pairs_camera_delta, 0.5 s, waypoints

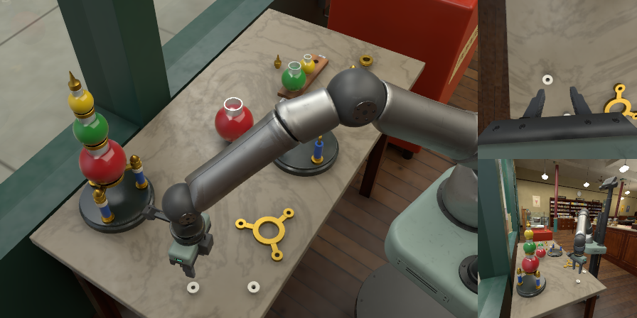R -96 225 1107, 4 64 77, 33 -73 59, 46. Base. Camera 1085, -3 -64 -77

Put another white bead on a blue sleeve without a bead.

position x=-10 y=+48 z=+24 rotation rx=+0.0 ry=-1.0 rz=-0.5 | base forward=+0 left=+0 turn_left=+0.0
